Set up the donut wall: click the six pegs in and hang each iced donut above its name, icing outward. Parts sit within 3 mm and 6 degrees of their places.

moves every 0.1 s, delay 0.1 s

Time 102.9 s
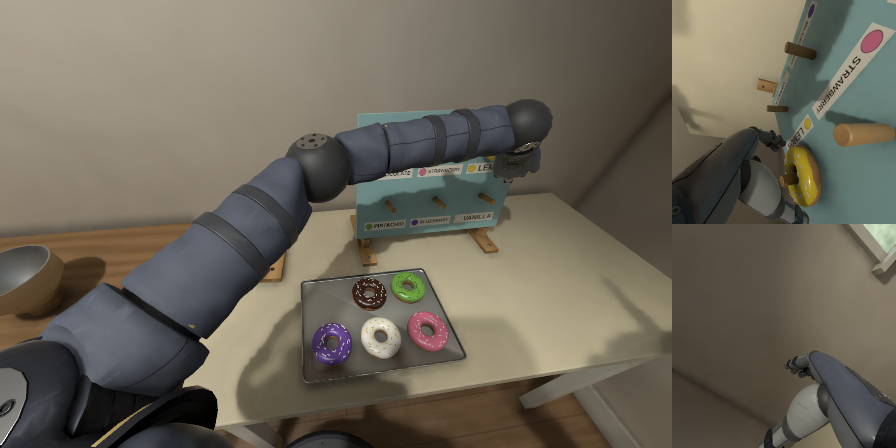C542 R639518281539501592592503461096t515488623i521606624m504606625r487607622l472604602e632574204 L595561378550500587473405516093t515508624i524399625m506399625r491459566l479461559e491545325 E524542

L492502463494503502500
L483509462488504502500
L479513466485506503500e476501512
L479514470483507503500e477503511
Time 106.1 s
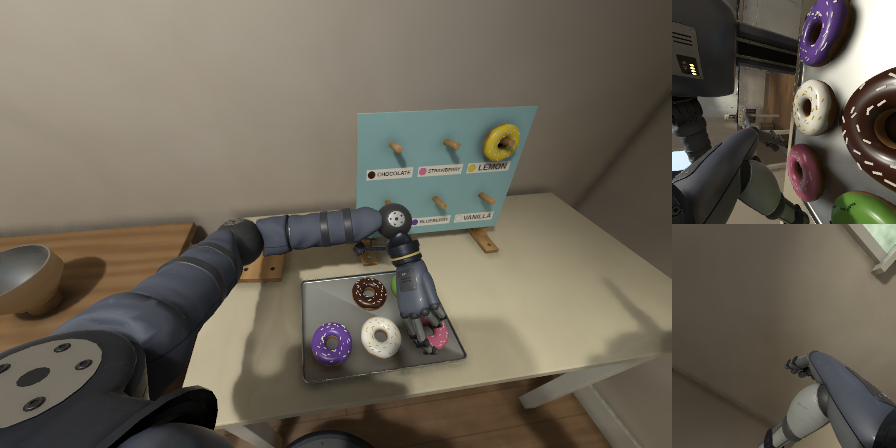C542 R639517281539501592592503461096t515488623i521606624m504606625r487607622l472604602e633573204 L546624306561577481530500595094t515508624i524399625m506399625r491459566l479461559e450589331 E524542

L500515500
L500509500
hold
hold
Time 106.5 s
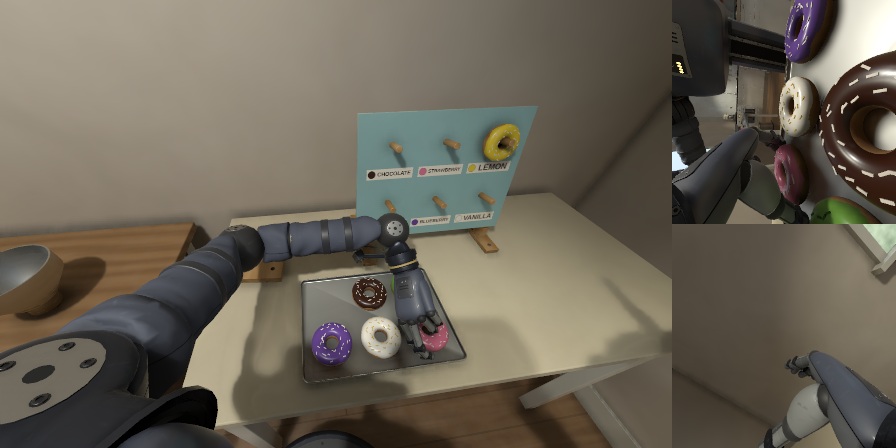C542 R639517281539501592592503461096t515488623i521606624m504606625r487607622l472604602e633573204 L546629307561577481530500595094t515508624i524399625m506399625r491459566l479461559e450592329 E524542

hold
Lt500491500i500509500m500509500
Lt500487500i500513500m500513500
Lt500488500i500512500m500513500
Lt500489500i500510500m500511500
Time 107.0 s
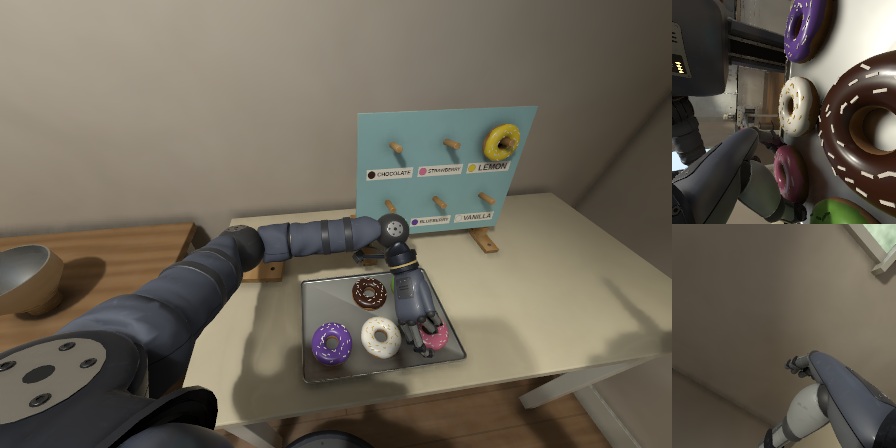C542 R639517281539501592592503461096t515488623i521606624m504606625r487607622l472604602e633573204 L546629306561577481530500595075t515499624i524409625m506408625r491459566l479461559e450592329 E524542

Lt500497500i499500500m500499500
Lt500496501r500500498l500500498
Lr499500497
Lt500494500i500504500m500503500l501500497
L500494500t500495500m500504500r500500497
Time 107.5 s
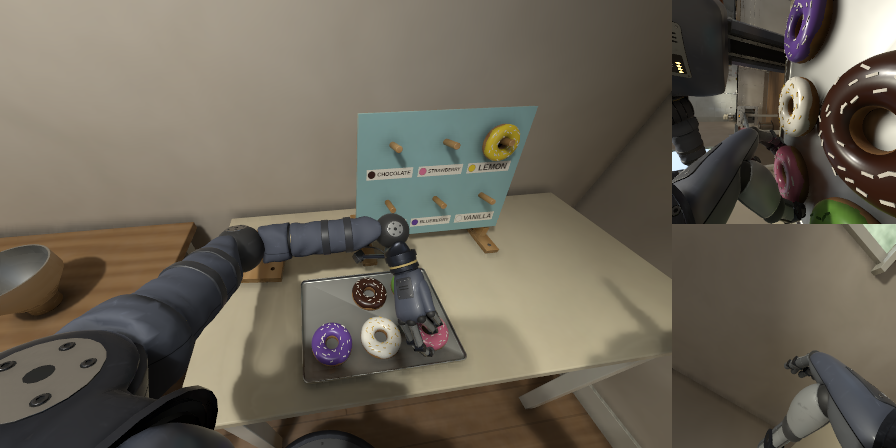C542 R639517281539501592592503461096t515488623i521606624m504606625r487607622l472604602e633573204 L546629306561577481530500595074t515497625i523408625m506408625r490459564l478460558e450592329 E524542

L500485500i500505500m500505500l500499498
L501473503503499500500m500503500e499483507
L503463509508497499500t500495500
L505460513513495497500
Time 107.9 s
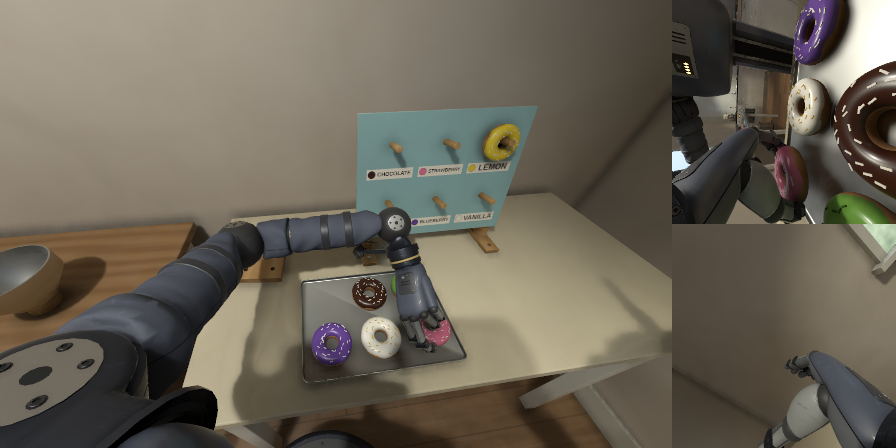C542 R639517281539501592592503461096t515488623i521606624m504606625r487607622l472604602e632574204 L546623307561577483529498596071t515497624i524410625m506410625r490459561l478460555e450589331 E524542

L506464514515493496500
L506468514516493496500
L507470516516493496500
L507471517516493497500e500473506
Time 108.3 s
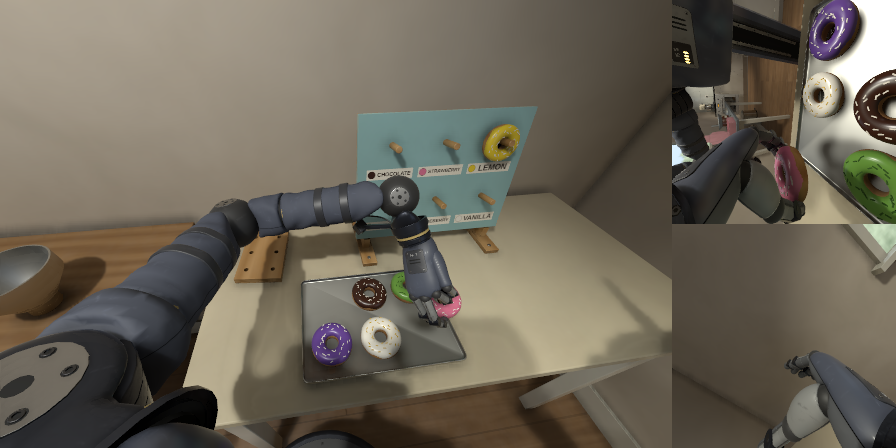C542 R639518281539501592592503461096t515488623i521606624m504606625r487607622l472604602e632574204 L549608314565576505520476595070t515496624i524410625m506411625r490459561l478460555e449578334 E524542

L507472517516493497500e502473505
L508473518517493496500e502475504
L508473518517493496500
L508473519516493496500
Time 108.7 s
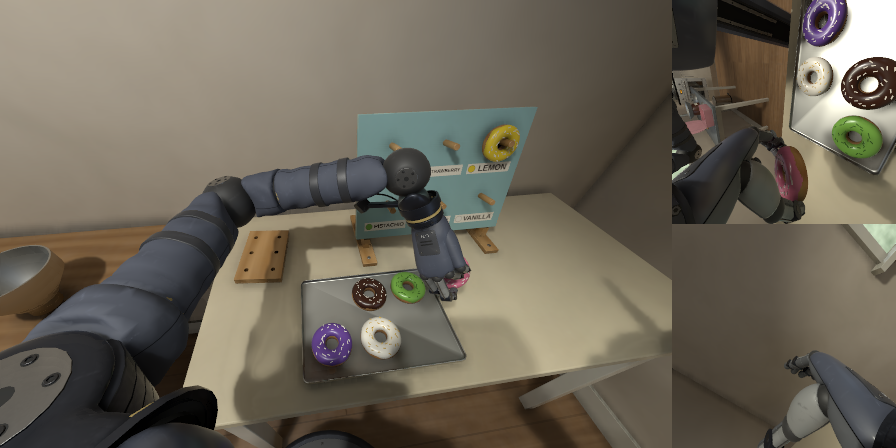C542 R639518281539501592592503461096t515488623i521606624m504606625r487607622l472604602e632574204 L552595322567568530509453588070t515496624i524411625m506411625r490459561l478460555e450567337 E524542

L508474520516493496500
L508475520516493497500
L508475520517493497500t500495501i500504501m500503500
L508476521517493496500
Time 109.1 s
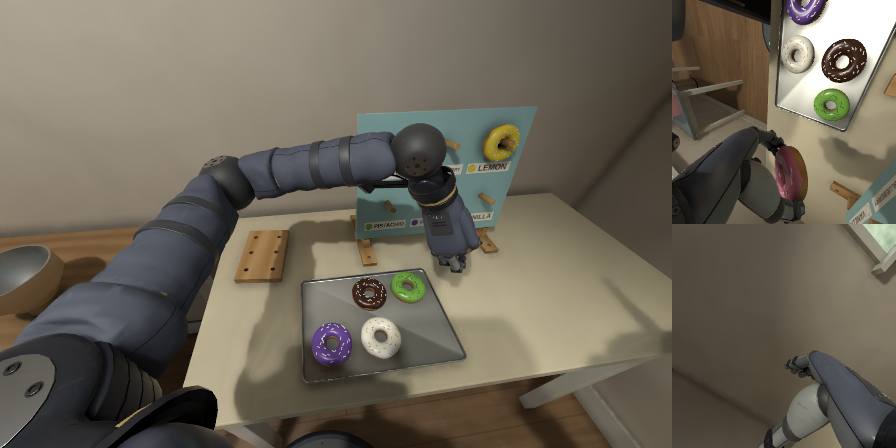C542 R639518281539501592592503461096t515488623i521606624m504606625r487607622l472604602e632574204 L556583332566554552497433574069t515496624i524411625m506411625r490459561l478460555e452558337 E524542

L508477522516493496500
L508477523516493496500
L508477523517493497500
L508478524517493497500
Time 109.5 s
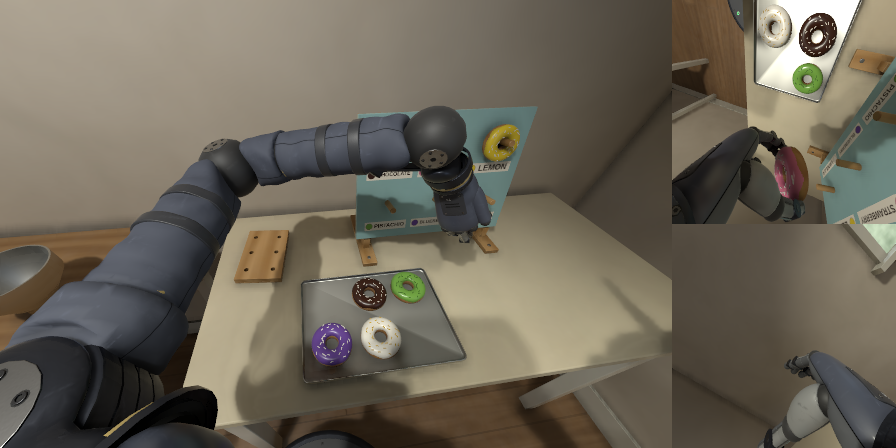C542 R639518281539501592592503461096t515488623i521606624m504606625r487607622l472604602e632574204 L559572342562535570486417554068t515495625i524412626m506412625r490459561l478460555e455551337 E524542

L508479525516493496500
L508480527516493496500
L507480531516493496500
L506484531513495497500e505491498
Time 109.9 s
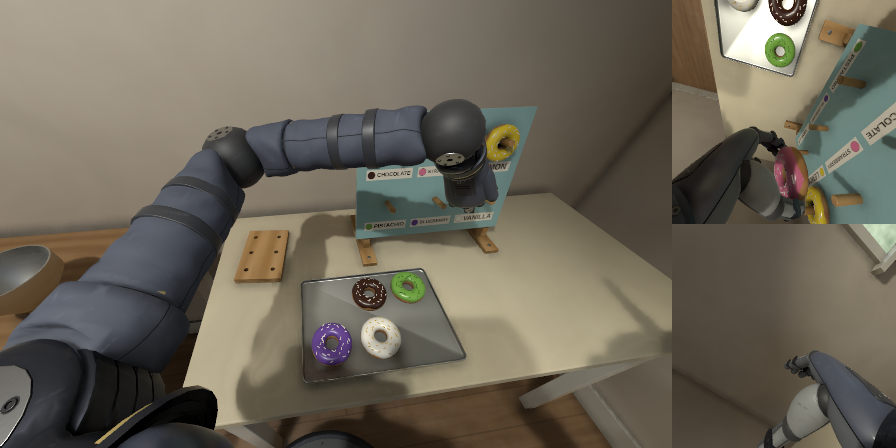C542 R639518281539501592592503461096t515488623i521606624m504606625r487607622l472604602e632574204 L563562354555513582477408531068t515495625i524412626m506412625r490459561l478460555e458546336 E524542

L503491529507497499500e501495499
L500496521503499500500
L499499510
hold
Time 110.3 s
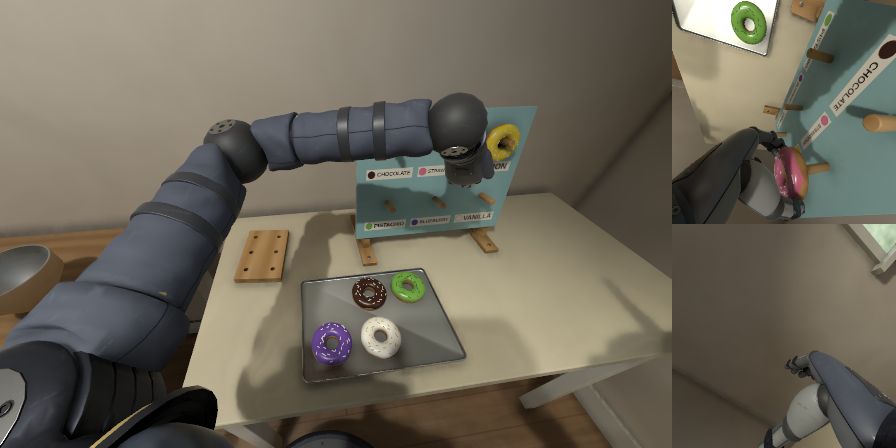C542 R639517281539501592592503461096t515488623i521606624m504606625r487607622l472604602e632573204 L564557366551502586474405517067t515495625i524412626m506412625r490459561l478460555e460544336 E524542

hold
hold
hold
L499503508500499500500
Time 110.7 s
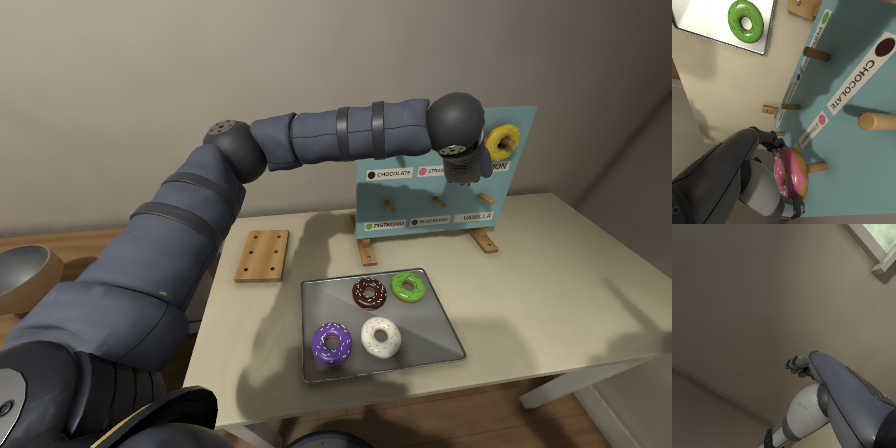C542 R639517281539501592592503461096t515488623i521606624m504606625r487607622l472604602e632574204 L564557367551501586474405517067t515494625i524412626m506412625r490459561l478460555e459544336 E524542

L498505516500498500500t499497500i500502500
L497506522500498500500t499498500m500501500
L497506523r500500501l501501501
L497509520i500501500
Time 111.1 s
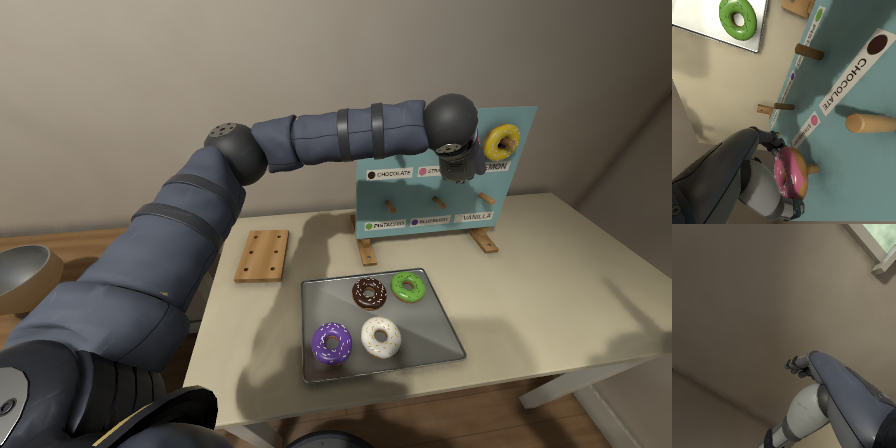C542 R639517281539501592592503461096t515488623i521606624m504606625r487607622l472604602e632574204 L563559373549501587473405516067t514494625i524412626m506412625r490459561l478460555e459546336 E524542

L498509514t501498500
L498506507r500500501l500500501
L499503502t501498500
Lr500500501l500500501
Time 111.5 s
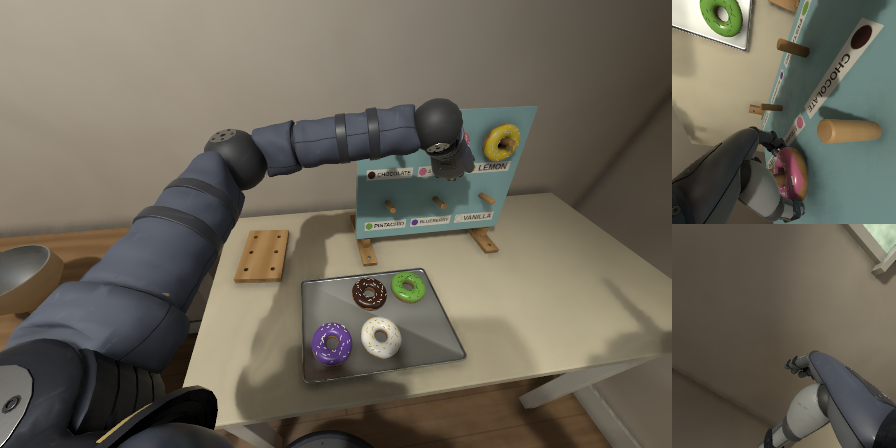C542 R639517281539501592592503461096t515488623i521606624m504606625r487607622l472604602e633574204 L562562379549501587473405516068t514496625i524412626m506413625r490459562l479460556e458548336 E524542

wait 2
Lt501500500i500497500m500497500r500500501l500500501
Lt501505500i500492500m500492500r500500502l500500502
Lt501508500i500489500m500489500
Lt500508500r500500502
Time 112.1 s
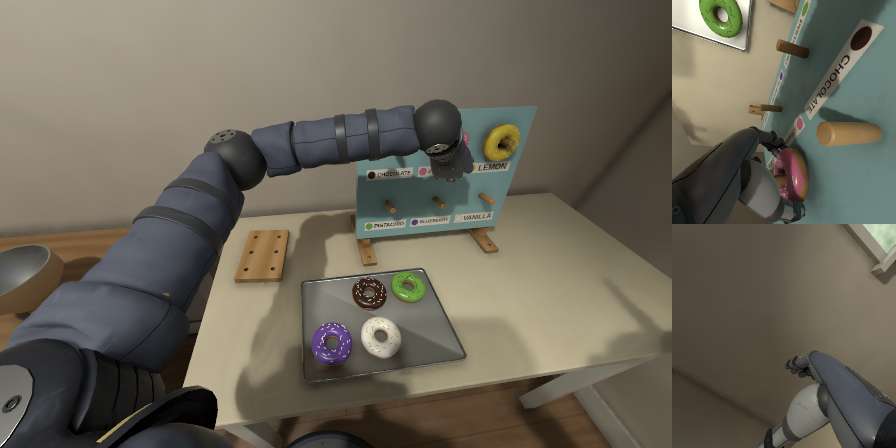C542 R639517281539501592592503461096t515488623i521606624m504606625r487607622l472604602e633574204 L562562379549501587473405516070t514497624i524411626m506412625r490459564l479461558e458548336 E524542

Lt500504500
hold
hold
L501498491t500502500i500498500m500497500
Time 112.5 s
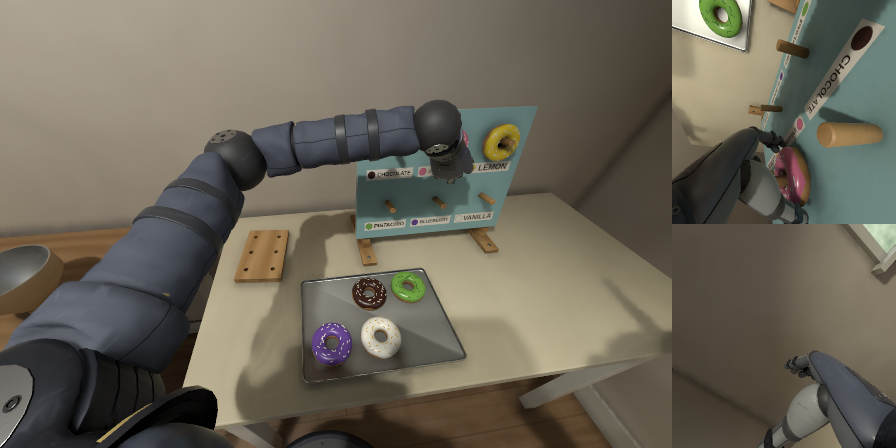C542 R639517281539501592592503461096t515488623i521606624m504606625r487607622l472604602e632574204 L562562379549501587473405516088t515505625i524401626m507402625r491459566l478461559e458548336 E524542

L502496480
L502494471t500502500
L499495466499500500500
L489502463494502501500
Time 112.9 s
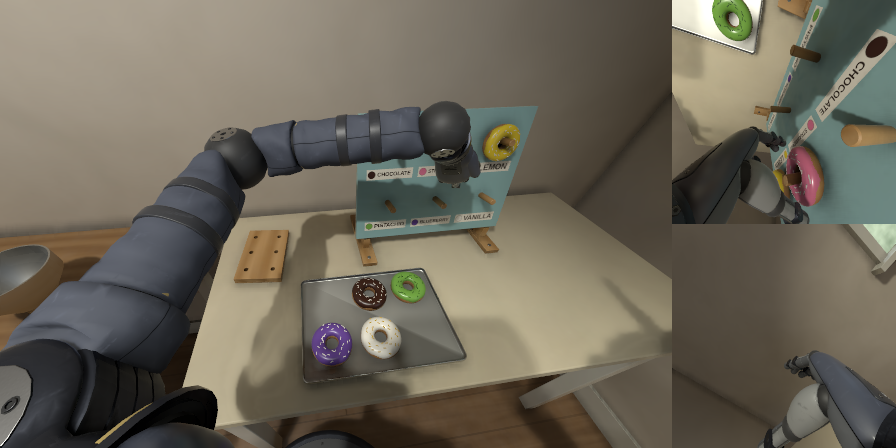C542 R639517281539501592592503461096t515488623i521606624m504606625r487607622l472604602e632574204 L563561372549501587473405517093t515507624i524399626m507399625r490459566l478461559e459547336 E524542

L478509463489505502500
L471513466485506503500
L470514469483507504500
L471515471483507504500e472503500
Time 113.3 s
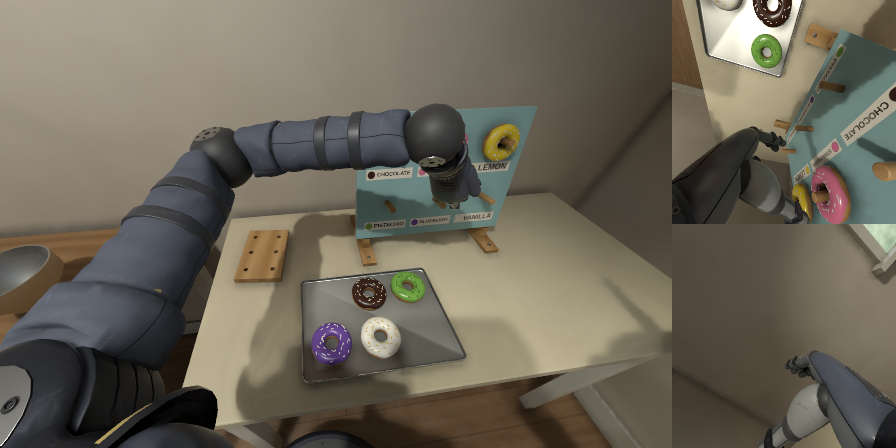C542 R639517281539501592592503461096t515488623i521606624m504606625r487607622l472604602e632574204 L555564356554515583477408531093t515507624i524399626m507399625r490459566l478461559e452548337 E524542

L471517471483507503500
L470517472483507503500
L470518474482507504500
L470518474482507504500
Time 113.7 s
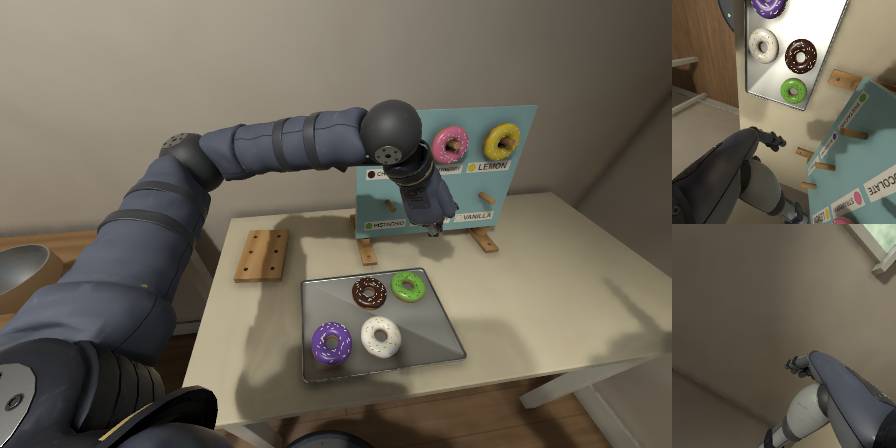C542 R639517281539501592592503461096t515488623i521606624m504606625r487607622l472604602e632573204 L543572343561537571486418555093t515507624i524399626m507399625r490459566l478461559e439550337 E524542

L470519474483507503500
L470520475483507503500
L470520476483508503500
L470520476482508503500
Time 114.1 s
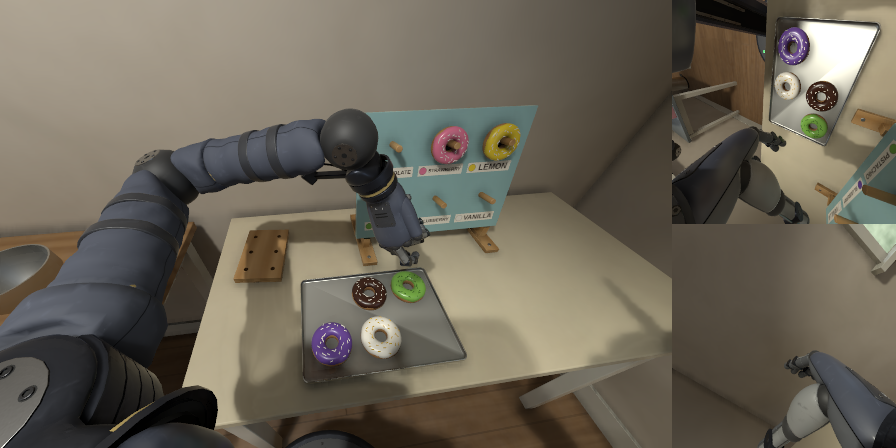C542 R639517281539501592592503461096t515488623i521606624m504606625r487607622l472604602e632573204 L532579332564553555495431572093t515507624i524399626m507399625r490459566l478461559e427556334 E524542

L471521477482507504500
L471522477483507504500e475512489
L471523477483507504500e475512488
L471524478483507503500e475513486
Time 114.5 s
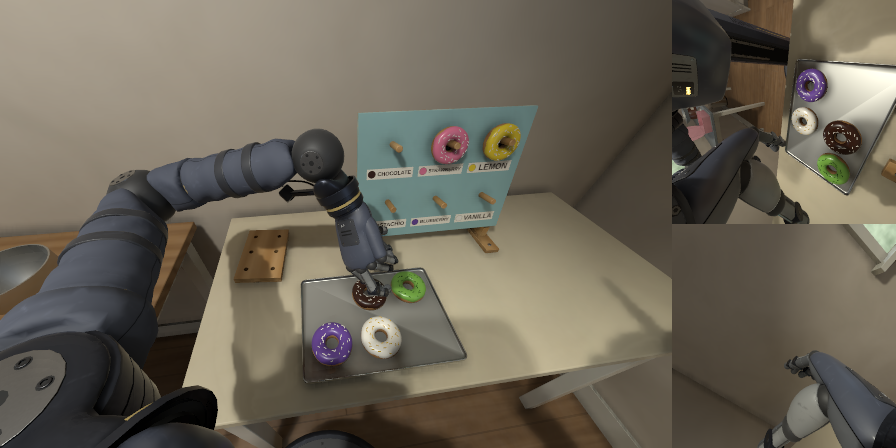C542 R639517281539501592592503461096t515488623i521606624m504606625r487607622l472604602e633573204 L519589321566568532507452587093t515507624i524399626m507399625r490459566l478461559e416563330 E524542

L472525479483507503500
L473526479483507504500
L474528479483507504500
L475532481484507503500
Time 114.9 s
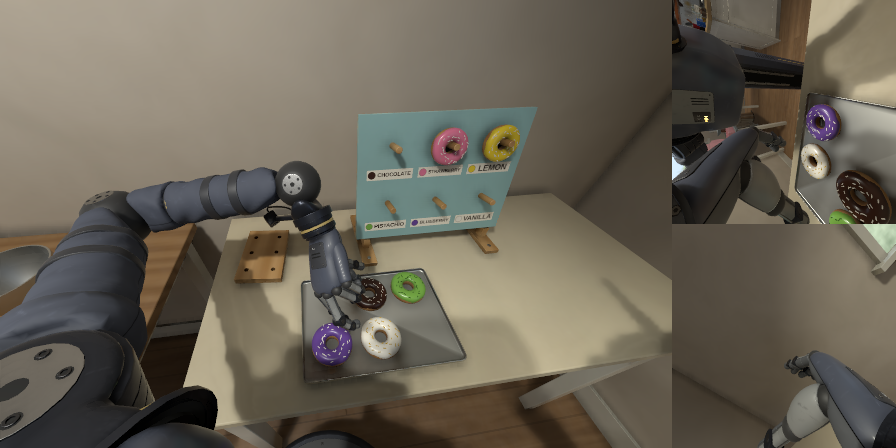C542 R639518281539501592592503461096t515488623i521606624m504606625r487607622l472604602e633574204 L505602309564577503520479596093t515507624i524399626m507399625r490459566l478461559e406569324 E524542

L477534483486506503500
L483532488491504502500
L492526494
L497515497499501501500
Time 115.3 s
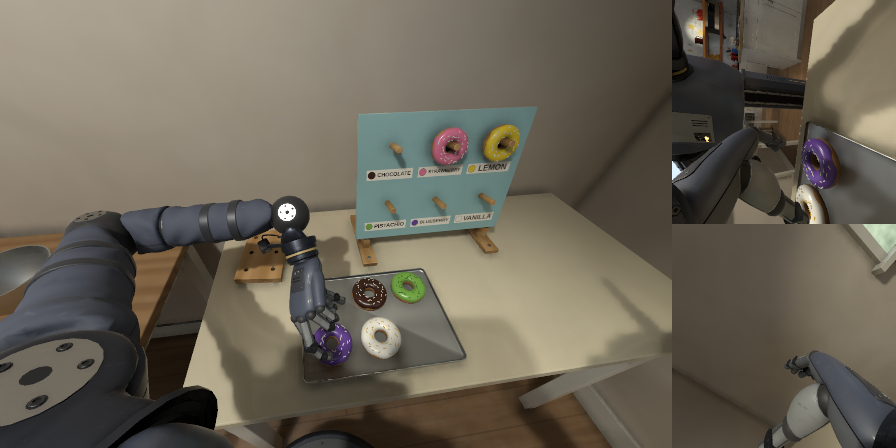C542 R639518281539501592592503461096t515488623i521606624m504606625r487607622l472604602e633574204 L496614301561577484528498596093t515507624i524399626m507399625r490459566l478461559e400576319 E524542

hold
L500500500
hold
hold
hold
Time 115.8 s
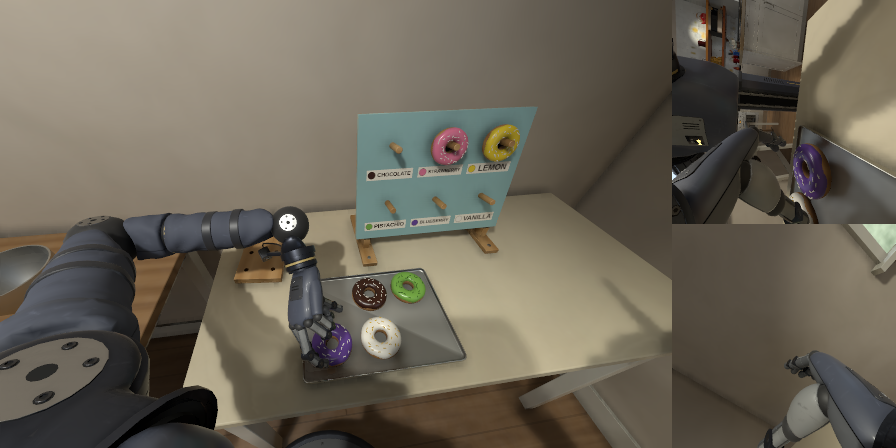C542 R639518281539501592592503461096t515488623i521606624m504606625r487607622l472604602e632574204 L495620300560578481529500596093t515507624i524399626m507399625r490459566l478461559e400577318 E524542

L501500500
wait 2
L500499501
hold
L500500500
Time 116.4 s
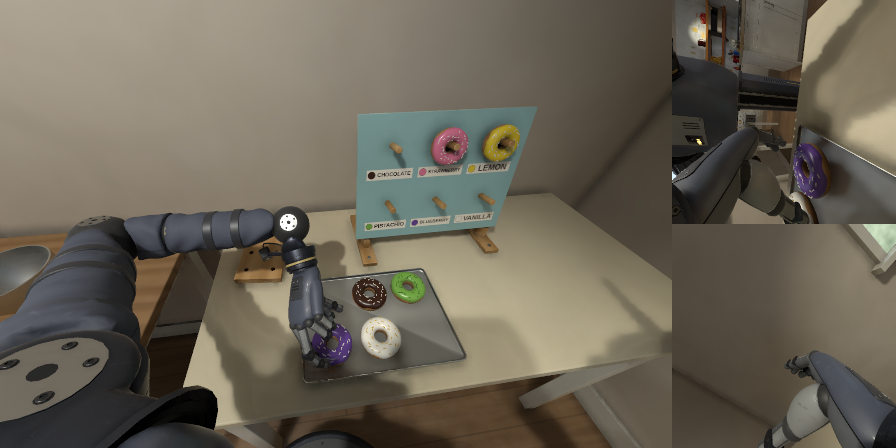C542 R639518281539501592592503461096t515488623i521606624m504606625r487607622l472604602e632574204 L495620300560578481529500596093t515507624i524399626m507399625r490459566l478461559e400577318 E524542

L500504499
L500512498e500501500
L500518498
L500520499
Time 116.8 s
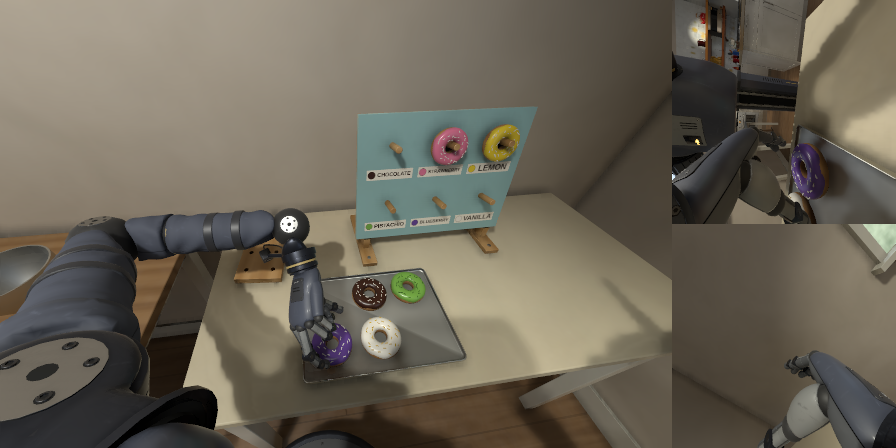C542 R639518281539501592592503461096t515488623i521606624m504606625r487607622l472604602e632574204 L495622300560578481529500596093t515507624i524399626m507399625r490459566l478461559e400577318 E524542

L500518499
L500512499
L500506500
hold
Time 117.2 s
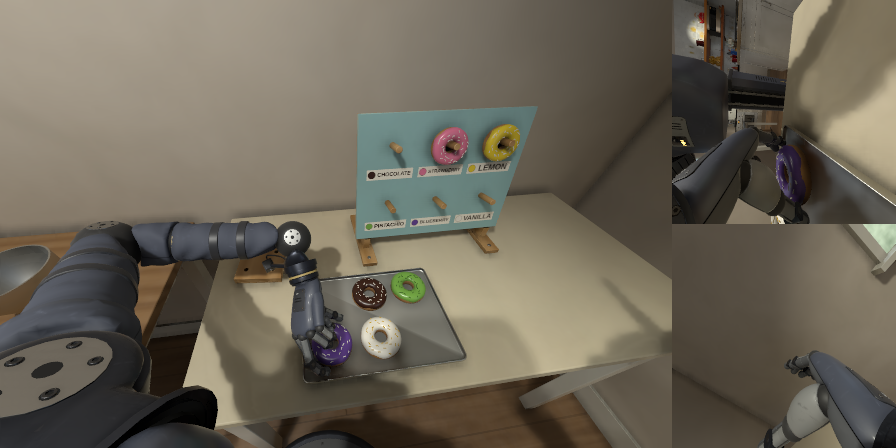C542 R639518281539501592592503461096t515488623i521606624m504606625r487607622l472604602e633574204 L495629299560578481529500596093t515507624i524399626m507399625r490459566l478461559e401580318 E524542

hold
hold
Lt500493500i500507500m500508500
Lt500489500i500511500m500512500
Lt500490500m500512500
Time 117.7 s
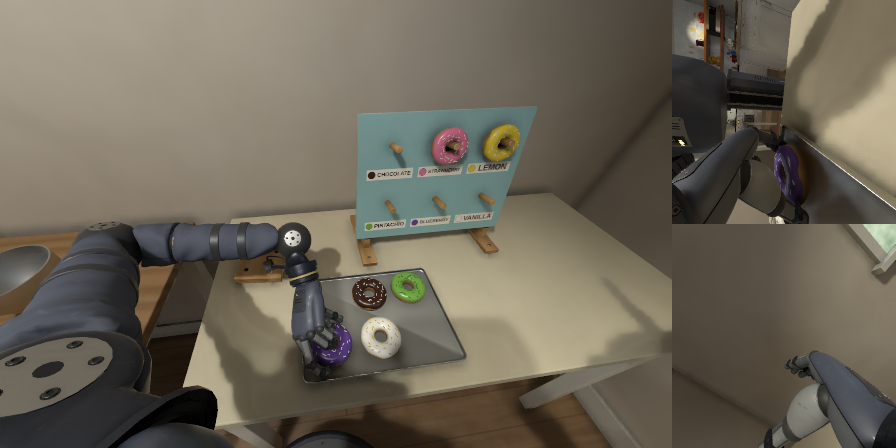C542 R639518281539501592592503461096t515488623i521606624m504606625r487607622l472604602e633574204 L495630299560578481529500596085t515504625i524404626m507403625r490459566l478461559e401580318 E524542

Lt500491499i500509499m500511500
Lt500499500i499498500m500499500
Lt500497501i499498500m500498500r500500498l500500498
Lr500500497
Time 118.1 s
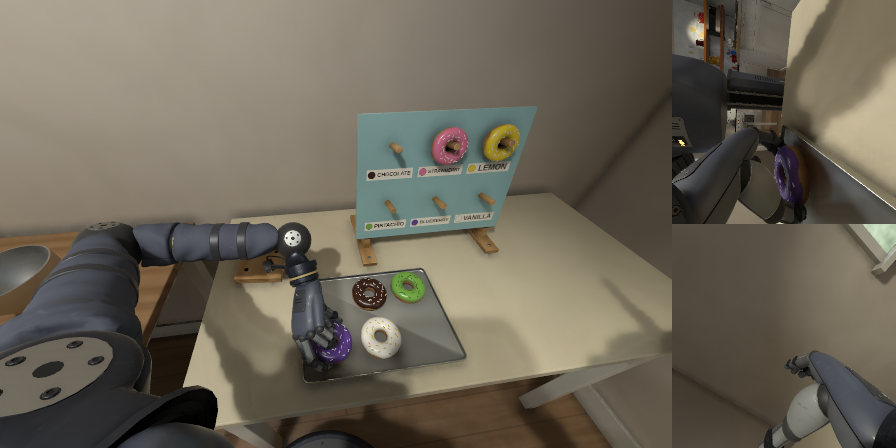C542 R639518281539501592592503461096t515488623i521606624m504606625r487607622l472604602e633574204 L495630299560578481529500596074t515500624i524409625m507411626r490459566l478461559e401580318 E524542

Lt500493501i500504500m500504500l501500497
L500494500t500495500m500505500r499500497
L500485500
L506475504503498499500r500499498l500499499
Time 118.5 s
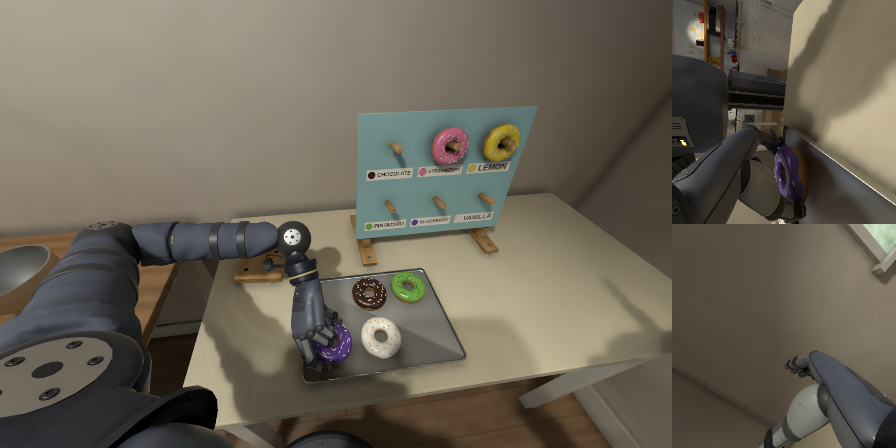C542 R639518281539501592592503461096t515488623i521606624m504606625r487607622l472604602e633574204 L495628299560578481529500596073t515498625i524409625m507410626r490460562l479460556e401580318 E524542

L517469510508496498500t500495500i500502500
L525469514513495497500e513487513
L527475515515494497500
L528480516516493497500
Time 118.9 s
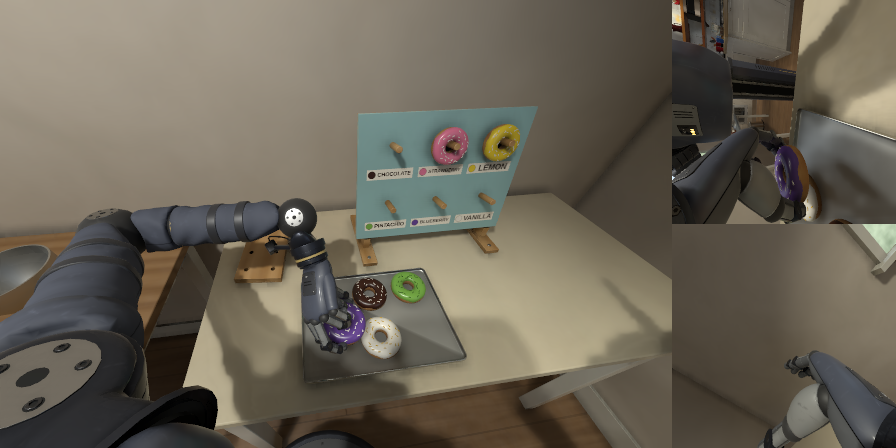C542 R639517281539501592592503461096t515488623i521606624m504606625r487607622l472604602e633573204 L503615305563577496523486596072t515497625i524409625m507411626r490459561l479460555e403575321 E524542

L528483517516493496500
L528485518517493496500
L529486518517493496500
L529487518516493496500
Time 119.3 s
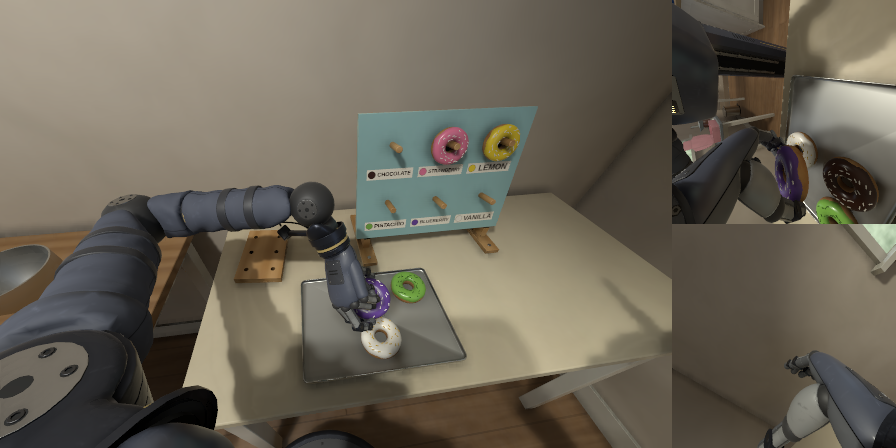C542 R639517281539501592592503461096t515488623i521606624m504606625r487607622l472604602e633573204 L515608313566572522512462592072t515497625i524409625m507411626r490459561l479460555e411572327 E524542

L529488518516493496500
L529488519517493496500
L530489519517493497500e529491511
L530490519517493497500e529491510
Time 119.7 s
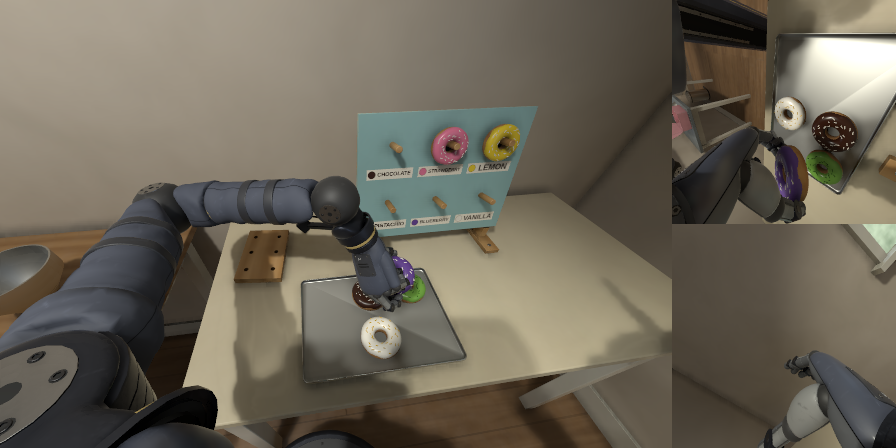C542 R639517281539501592592503461096t515488623i521606624m504606625r487607622l472604602e633574204 L528602322566560545500440580071t515497625i524409625m507411626r490459561l479460555e422569332 E524542

L529491520517493496500e528492508
L529492520516493496500e530497506
L529492521516493497500e532499505
L529493521517493497500e531499504
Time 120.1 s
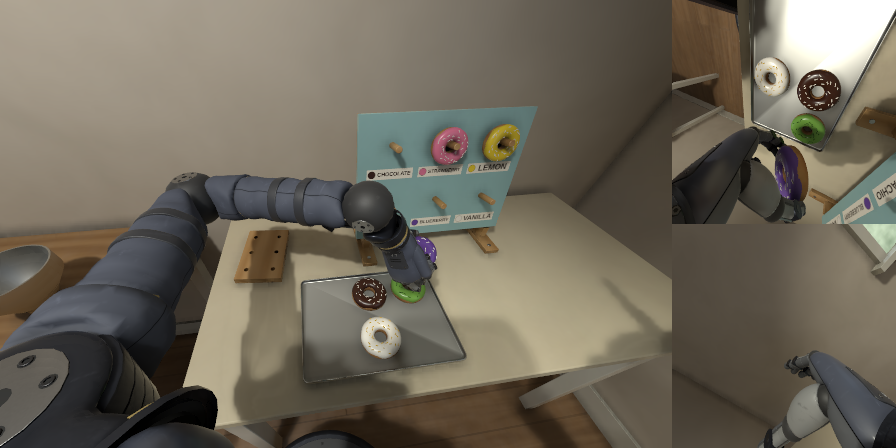C542 R639518281539501592592503461096t515488623i521606624m504606625r487607622l472604602e633574204 L541598332563543565489422562071t515496625i524409625m507411626r490459561l479460555e435567336 E524542

L529494522517493496500e531499502
L529494523517494496500e529499501
L528495524517494497500
L527496527516493497500
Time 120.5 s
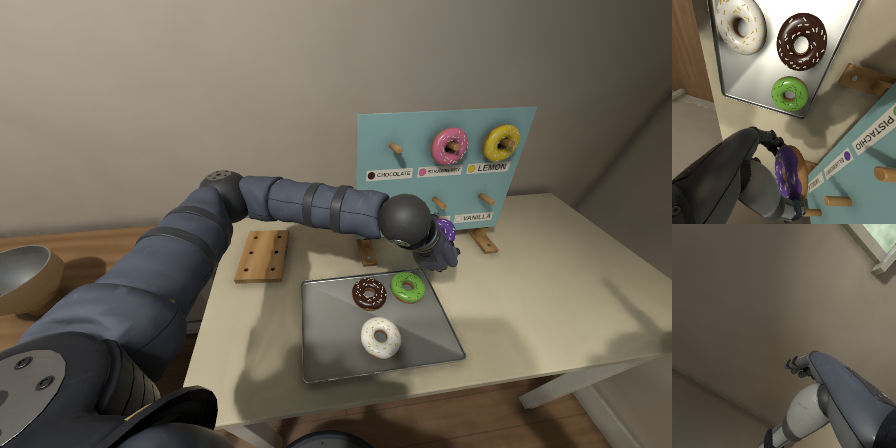C542 R639518281539501592592503461096t515488623i521606624m504606625r487607622l472604602e632574204 L554594343557522579480410539071t515496625i524409625m507411626r490459561l479460555e449566337 E524542

L528497530515493497500
L523499530512495497500
L514501528507497499500
L505502521503499500500
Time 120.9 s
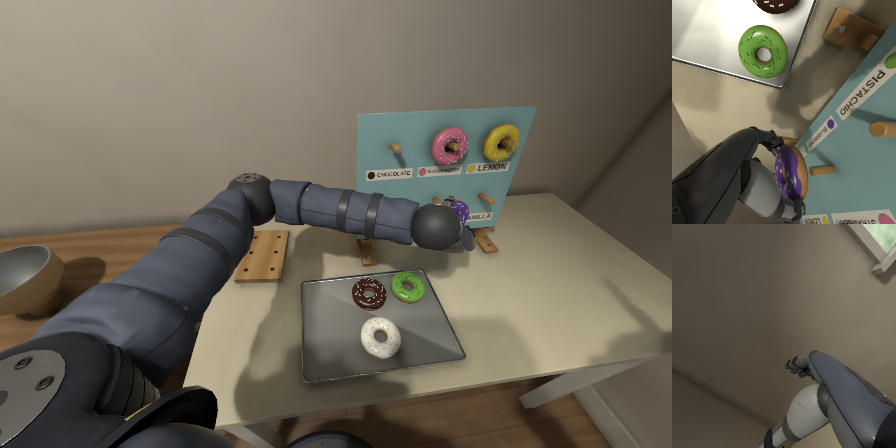C542 R639518281539501592592503461096t515488623i521606624m504606625r487607622l472604602e632574204 L565592355550503586473406519070t515496625i524409625m507411626r490459561l479460555e460567336 E524542

Lt499496500i500503500m500503499
L499501502
hold
hold
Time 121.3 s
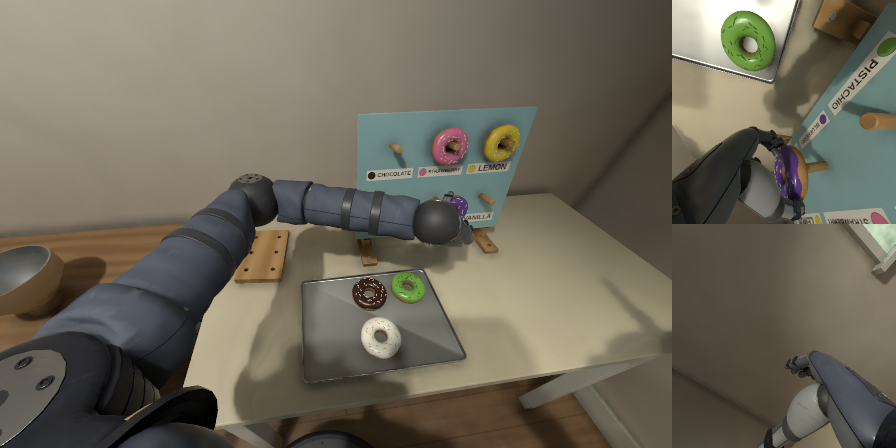C542 R639518281539501592592503461096t515488623i521606624m504606625r487607622l472604602e632574204 L565593359550502586473405517069t515496624i524410625m507412625r490459561l479460555e461567336 E524542

hold
hold
L499500499
hold
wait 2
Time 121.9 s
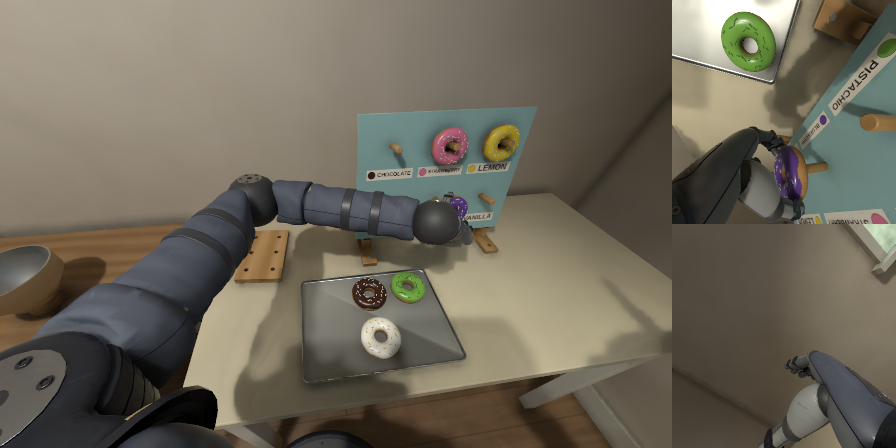C542 R639518281539501592592503461096t515488623i521606624m504606625r487607622l472604602e632574204 L565593359550502586473405517069t514495624i524410625m507412625r490459561l479460555e461567336 E524542

L499502509501500500500t501498500i499501500m500502500
L498504518
L497506523t501499500r500500501l500501501
L496507524m500501500
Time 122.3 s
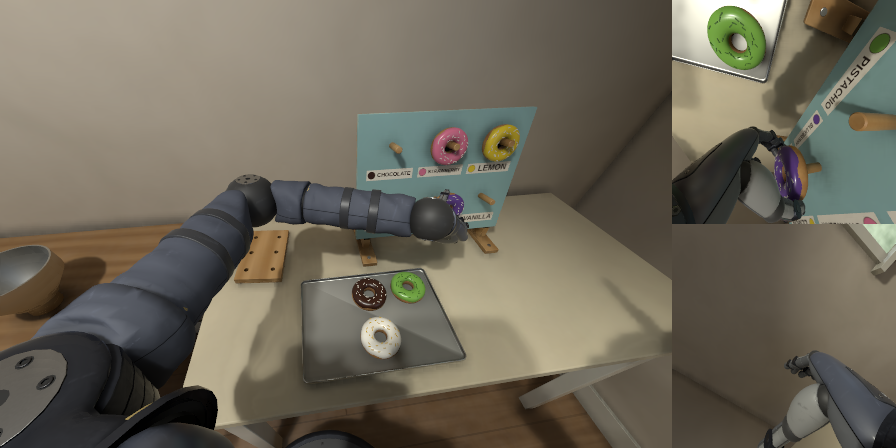C542 R639518281539501592592503461096t515488623i521606624m504606625r487607622l472604602e632574204 L565594364550501587473405517069t515496624i523410625m507412625r490459561l479460555e460568336 E524542

L497508520
L498509514t500499500r499501501l500500501
L499506508
Li501500500r500501501
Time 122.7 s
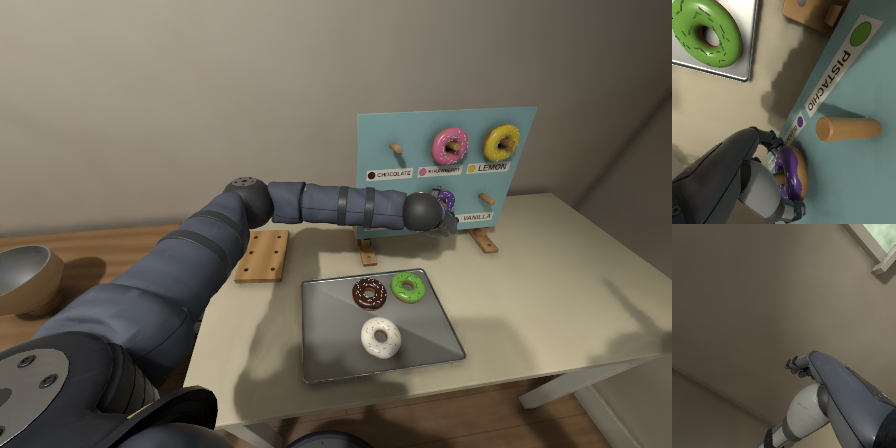C542 R639518281539501592592503461096t515488623i521606624m504606625r487607622l472604602e632574204 L564597372550501586473405516070t515497624i523411625m507413625r490459562l478460557e458569336 E524542

Lr500500501l501500501
Lt500498500
L500501500
Lt500500501i500498500m500497500r500500501l500500501
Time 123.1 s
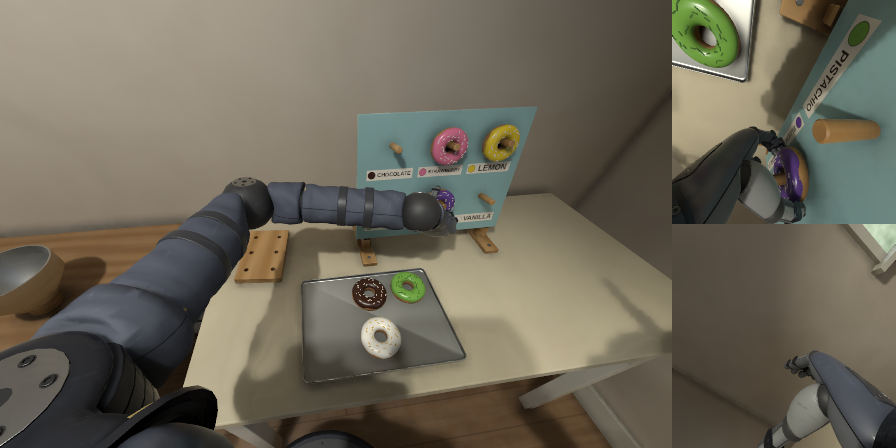C542 R639518281539501592592503461096t515488623i521606624m504606625r487607622l472604602e632574204 L564598372550501586473405516070t515497624i524411625m507413625r490460563l479460557e458569336 E524542

Lt500504501i500494501m500492501r500500502
Lt500507500i500492500m500489500l500500502
Li500493500r500500502
hold
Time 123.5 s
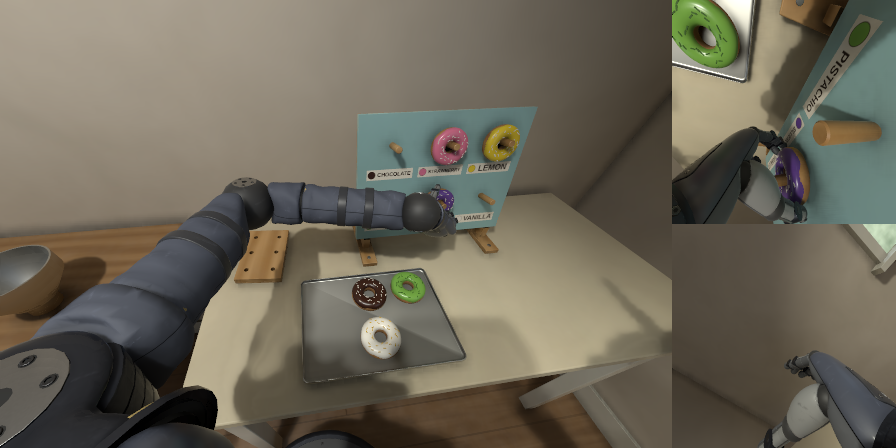C542 R639518281539501592592503461096t515488623i521606624m504606625r487607622l472604602e632574204 L564598372550501587473405517083t515502625i524404626m507404625r490460565l479460559e458569336 E524542

hold
hold
hold
L501498490t500503500i500498500m500497500
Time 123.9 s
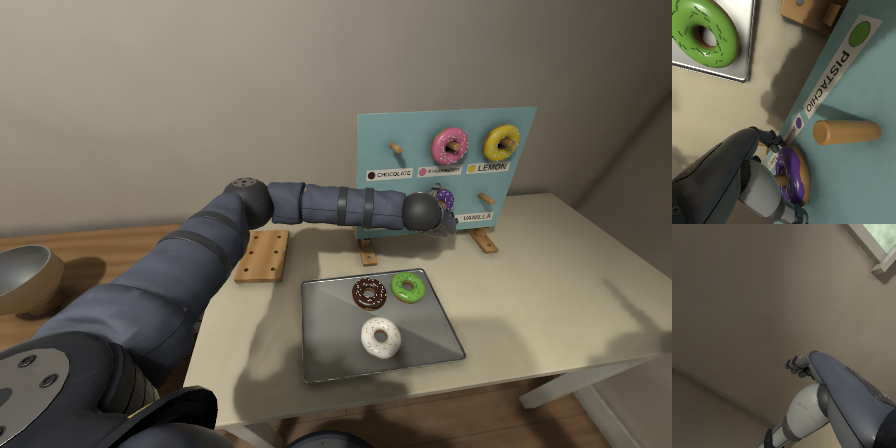C542 R639518281539501592592503461096t515488623i521606624m504606625r487607622l472604602e632574204 L564598372550501586473405517088t515505624i524401625m507402625r490460566l479460560e458569336 E524542

L502495479
L502493470
L500493466498500501500
L492495464493503502500
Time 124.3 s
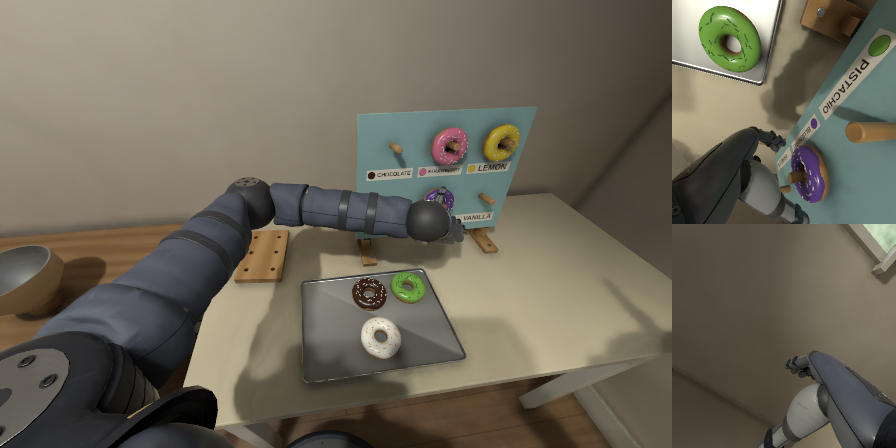C542 R639518281539501592592503461096t515488623i521606624m504606625r487607622l472604602e632574204 L564596363550501586474405517093t515508624i524399625m507399625r490460566l479460560e459569336 E524542

L485497465488507503500
L482499471485508504500
L482500476484508505500
L482500478484508505500
